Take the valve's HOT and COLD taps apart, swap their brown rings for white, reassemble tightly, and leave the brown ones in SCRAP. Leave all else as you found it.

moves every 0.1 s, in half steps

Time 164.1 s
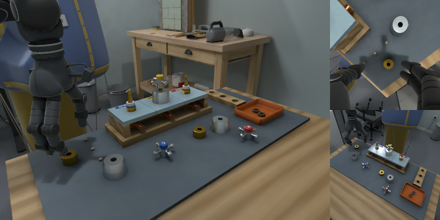C526 R443570360500600501485501401089t500439677i515550678m485550678e356455304

R493532495t500509500i500488500m500488500
R498510500t500509500i500488500m500488500
Rt500511500i500489500m500489500
Rt500512500i500495500m500495500
Rt500512500i500496500m500495500
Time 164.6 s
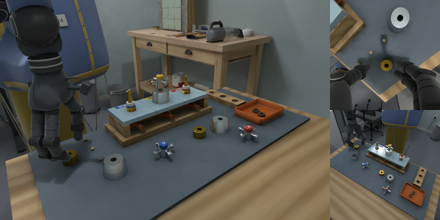C526 R442575359500600501484501401058t500454677i515534678m485534678e356457304

Rt500512500
Rt500501500m500498500
Rt500503499i500495499m500496499
Rt500501500i500499500m500499500
Rt500505500i500498500m500498500
Rt500503500i500501500m500501500
Rt500501500i500499500m500499500
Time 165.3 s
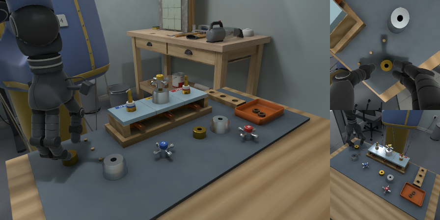C526 R442575359500600501484501401043t500465676i515530678m485530678e356457304

Rt500502500i500501500m500501500
hold
R498504502
R498514500
R500522500
R500528500
R500522502
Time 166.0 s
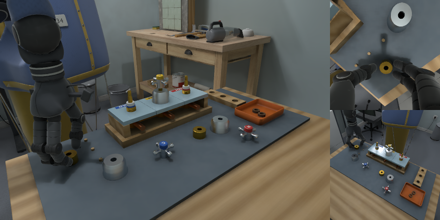C526 R442580358500600501485501401042t500467676i515531678m485531678e357459303

hold
R499498504
Rt500504500i500496500m500496500
R498498502
Rt500504500i500496500m500496500
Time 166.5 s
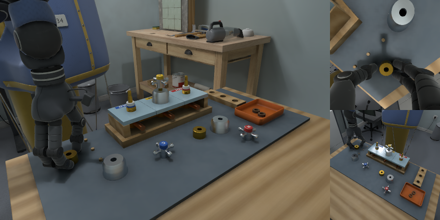C526 R442581359500600501484500401037t500470676i515529678m485529678e358460303

Rt500504500i500496500m500496500
Rt500504500i500496500m500496500
Rt500504500i500496500m500496500
Rt500504500i500496500m500496500
Rt500499500i500499500m500501500
Rt500509497i500493498m500494498
Rt500518493i500486495m500487495
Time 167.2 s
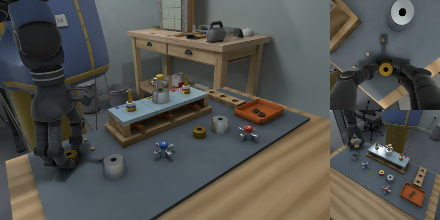C526 R442581358500600500484500401028t500474676i515525678m485524678e357460303

Rt500524490i500482493m500482493
Ri500482494
Ri500481494m500482494
hold
hold
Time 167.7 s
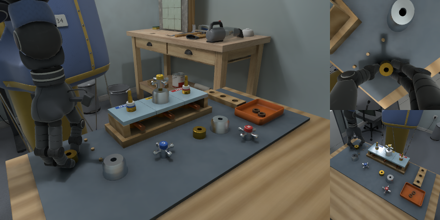C526 R442581358500600501484501401024t500477675i515524678m485523677e357460303

R501470504
R506440507e485472507
R521416522e503452512
R535406538e528442516
R550410551e553438519
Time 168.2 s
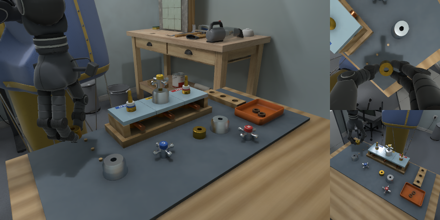C526 R447564363500600500484500401024t500477675i515524678m485523677e360451305

R562420558e570436522
R567432565e581438526
R570440569e586444529
R573448574e591450532
R576456576e591456534
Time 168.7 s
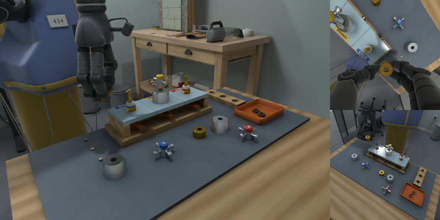C526 R465548381500600500485500401024t500477675i515524678m485523677e383434314

R570468571e587466532
R562484562e578480528
R540508543
R517524521
R503520505
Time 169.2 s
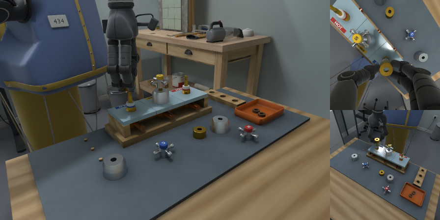C526 R476549392499600500485500401024t500477675i515524678m485523677e401429321

hold
hold
hold
R499506506
R497516507
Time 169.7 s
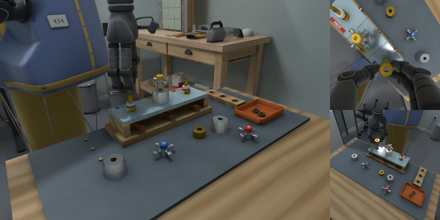C526 R476551392500600501485501401024t500477675i515524678m485523677e402430320

R497520507
R499520504
R499524504
R498530502e509520492
R500530502e509518494
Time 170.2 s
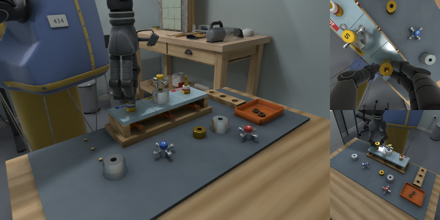C526 R476558393500600501485501401024t500477675i515524678m485523677e405434319

R498526502
R499516504
hold
R499498504
hold
R499498504500504500500t500522491i500480492m500481493
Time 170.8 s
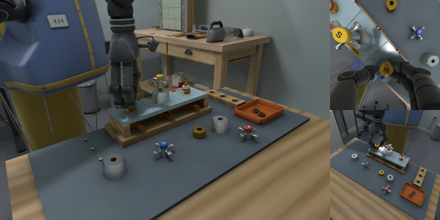C526 R476561392500600500484500401024t500477675i515524678m485523677e407436319

R501498504500528500500t500523491i500479492
R501498504500556500500m500480493
R501498504500580500500e497510495
R501498504500594500500
R502498502500602500500e497510495
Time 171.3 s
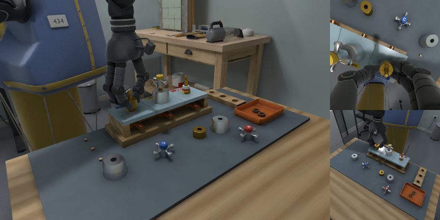C526 R476561392500600500437500422024t500477676i515524678m485523677e407437318

R501498504500602500500
R501498504500602500500e494512493
R501498504500602500500
R500498502500604498500e494512493
R498498502500604498500
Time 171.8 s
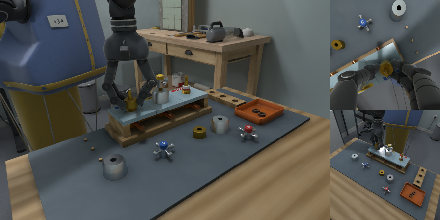C526 R477561392500600500400500503024t500477676i515524678m485522677e407439317

R498498502500602500500e492512491
R498498502500602500500
R498498502500604500500e492512493
R498498502500604500500
R497498503500602500500e492510493
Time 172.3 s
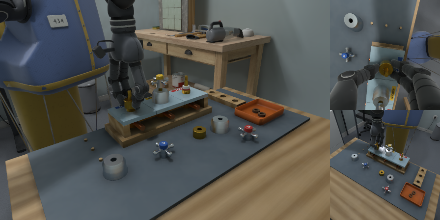C526 R476561391500600501441499581024t500476676i515523677m485522677e406441316

R497498503500602500500
R497498505500600500500
R497498505500600500500e495510495
R497498505500598500500
R495498505500598500500
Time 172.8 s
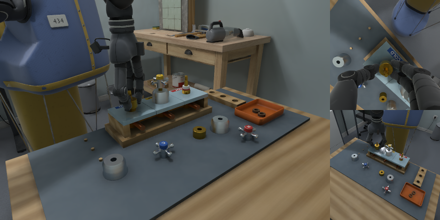C526 R476561391501600501527499596024t500476676i515523677m485522677e405443315

R495498505500598502500e497510497
R495498507500598502500
R495498507500598500500
R495498507500598500500e495510495
R495498507500598502500
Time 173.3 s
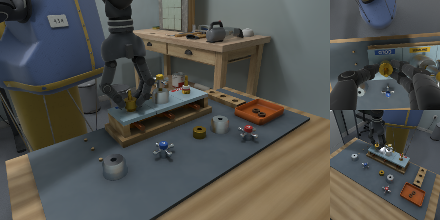C526 R475561391501600501591499541024t500476676i515523677m485522677e405445315

R498498509500590502500e499482506
R498498509500580500500e496470511
R497496507500556500500e496480509
R497496507500526500500
hold
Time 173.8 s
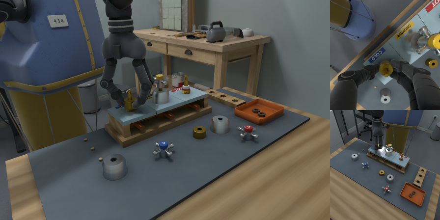C526 R475561391500600500599500483024t500477676i515523677m485522677e406440317

hold
R497498507t500517493i500486495m500487495
Rt500505498i500496499m500496499
Rt500499500i500501500m500501500
Rt500497500i500502500m500502500
Rt500496500i500502500m500502500
Rt500496500i500503500m500502500
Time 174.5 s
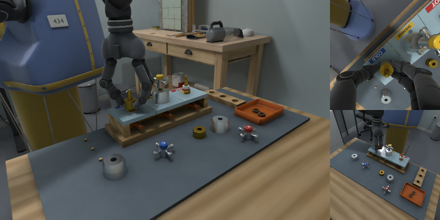C526 R475561392500600500599500483031t500473676i515527678m485526678e406440317

hold
Ri500501500m500501500
R500496502500494500500
R502490502500468500500m500500499
R504486501500440500500
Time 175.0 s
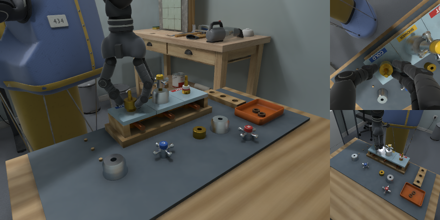C526 R475560392500600501600500498035t500471676i515528678m485528678e406440317

R502488502500418500500e497492505
R500492502500406500500m500501500e495490503
R500494502500402500500t500499500m500501501e494492501
R500496502500400500500i500501500
R500496500500400500500
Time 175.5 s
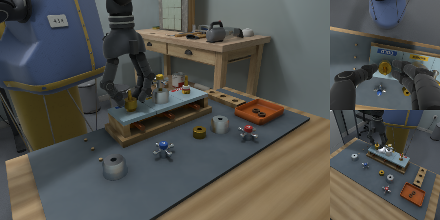C526 R476559392500600501567499574036t500470676i515528678m485529678e405437318

R500498502500400500500e496496501
R500498502500400500500
R501496504500400500500
R500496502500402500500e496496501
R500498502500402498500
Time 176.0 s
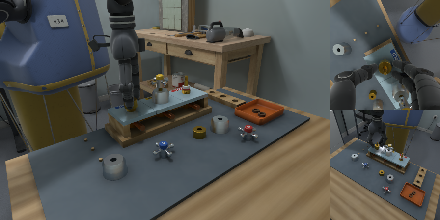C526 R476559391500600501484499599036t500470676i515529678m485529678e405436318

R500498502500400498500e496494501
R501498504500400500500
R501498504500400500500e501494504
R501498504500400500500
R499496504500400498500
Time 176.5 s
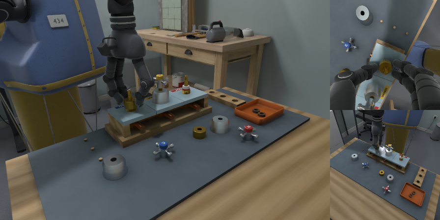C526 R476559391500600501412499548036t500470676i515529678m485529678e406434320

R499496504500400498500e496496501
R499498504500400500500
R501498504500402500500e499494504
R501498504500402500500
R499496504500400500500e496496501
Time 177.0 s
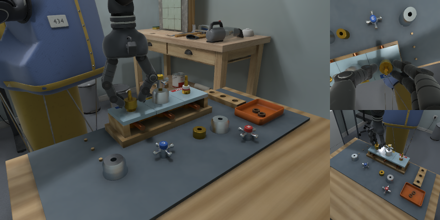C526 R476559392500600500408500462036t500470676i515529678m485529678e406432321

R499498504500400500500
R499498504500400500500e498496500
R499498504500402500500
R498496502500402500500e494494499
R497498503500400500500
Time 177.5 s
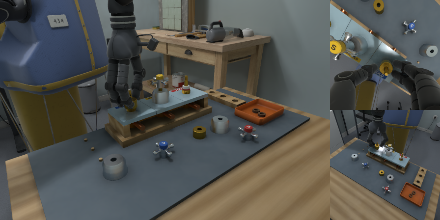C526 R476559392500600500472500404036t500470676i515529678m485529678e406430322

R497496503500400500500e492494500
R498500502502400500500
R498502502502400500500e494496499
R498504502500406500500
R498502502500416498500
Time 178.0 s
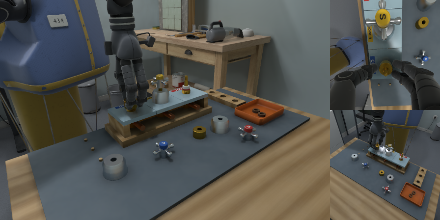C526 R476560392500600500556500417036t500470676i515529678m485529678e406428323

R498504502500434500500t500504500i500495500m500495500
R498502502500464500500e498502498
Ri500495500m500495500
Rt500504501i500495500m500495500
Rt500499500i500495500m500500499
Ri500499500
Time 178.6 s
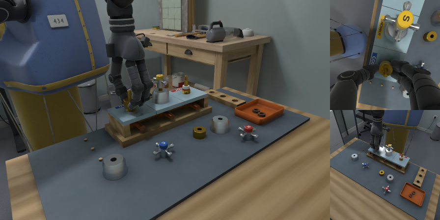C526 R476561392500600501574500432029t500473677i515523678m485525678e406428323

Rt500508497i500494498m500493498
Rt500517494i500488495m500486496
R499496504500510500500m500486496
R499496504500538500500t500518493i500486495m500485495
R501496504500566500500e497508495
R501496504500586500500t500520492i500484494m500483494
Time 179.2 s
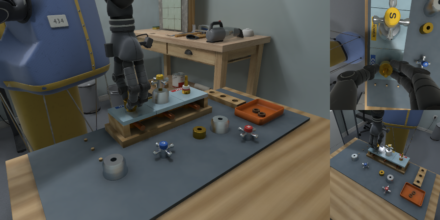C526 R476561392500600501555501416025t500476676i515522678m485523678e406428322

R501496504498596500500t500522491i500482493m500481493
R501496504500598500500t500524489i500480492m500478492e496512493
R501496504500598500500
R498496502500600500500t500524490e494510493
R499496504500600500500
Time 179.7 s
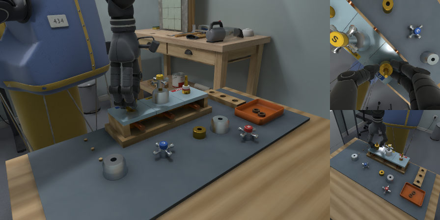C526 R476561392500600500470500404024t500477675i515522677m485523678e407430322

R499496504500600500500e497510495
R499496504500600500500
R499496504500600500500
R499496504500600500500e494512491
R499496504500600500500
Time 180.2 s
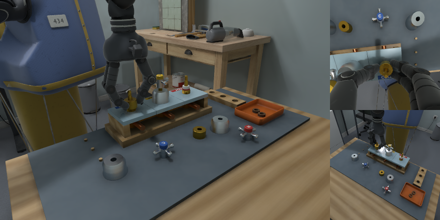C526 R476561391500600500407500464024t500476676i515522677m485523678e406433320

R499496504500600500500e497510495
R499496506500600500500
R499496506500600500500e497510495
R499496506500600500500
R499496506500600500500e494512493
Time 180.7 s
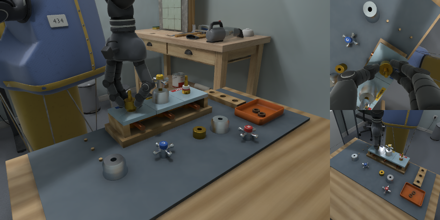C526 R476561391500600501414500551024t500476676i515522677m485523678e406435319

R499496506500600500500
R499496506500598500500e497510497
R501496506500598500500
R501496506500600500500
R501496506500600500500i500482493e496512493
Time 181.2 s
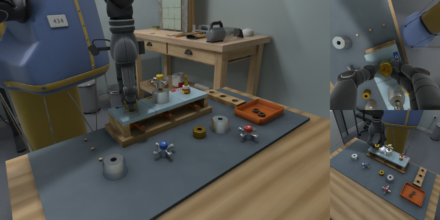C526 R476561391500600500486500599024t500476676i515521677m485522677e406437318

R501496506500600500500
R501496506500600500500e495508495
R501496506500600500500
R501496506500600500500e495510495
R501496506500600500500
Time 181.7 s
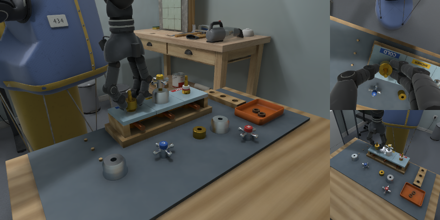C526 R475561391500600500569500573024t500476676i515521677m485522677e406438317

R501496506500600500500e495510495
R501496504500600500500
R501496504500594500500e497510497
R501496504500584500500
R501496504500560498500
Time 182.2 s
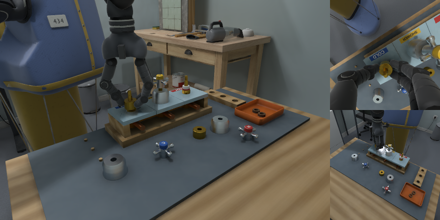C526 R475561392499600501600501496024t500476676i515521677m485523677e406440317

R501496504500528498500
hold
Rt500523491i500484495m500481493
Rt500523490i500483494m500480492
Rt500512496i500491498m500490497
Rt500501500i500500499m500499500
Rt500499500i500501500m500501500
Rt500498500i500503500m500503500
Rt500497500i500504500m500504500
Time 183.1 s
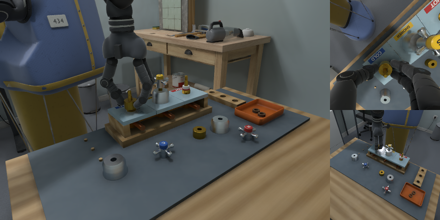C526 R476561392500600501599500484029t500473676i515524678m485525678e406441316

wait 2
Ri500502500
Rt500499500i500502500m500501500
Ri500502500m500501500
R498496502500486500500t500499500
R500494502500458500500e497494503
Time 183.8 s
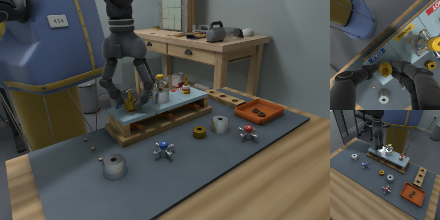C526 R476561392500600501600500491036t500470677i515528678m485528678e406441316

R500492500498430500500
R500490502498412500500
R498492502500404500500e492496500
R500494500500400500500e492494500
R500496500500400500500
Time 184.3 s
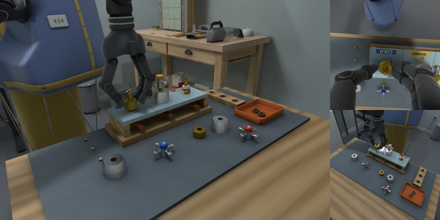C526 R476559391500600500574500567036t500470677i515529678m485529678e405438317

R500496502500400500500e496498499
R501498504500402500500
R501498504500402500500e496494501
R500498502500400500500
R500496502500400500500e497494503
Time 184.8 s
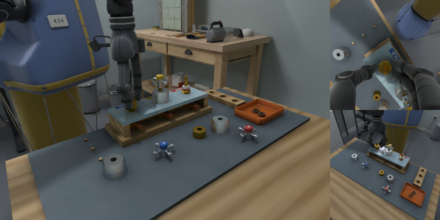C526 R476560391500600501494499600036t500470677i515529678m485529678e405436318

R500496502500400500500
R501498504500400500500e498496500
R501498504500400500500
R501498504500402500500e498496500
R501498504500402500500
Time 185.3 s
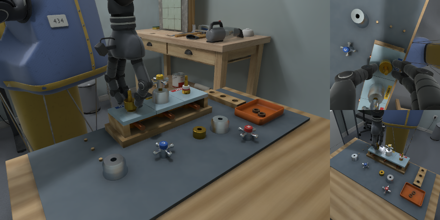C526 R476560391500600501418499558036t500470677i515529678m485529678e406434319

R499498504500400498500e494494501
R499496504500400498500
R499496504500400500500
R501498504500400500500e498496502
R501498504500400500500
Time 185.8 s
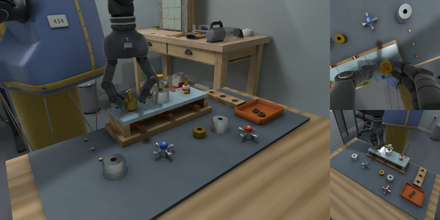C526 R477560392500600500404500471036t500470677i515529678m485529678e406432320

R499496504500402500500e496494501
R497498505500402500500
R499498504500400500500e496494499
R498498502500400500500
R498496502500400500500e494494499
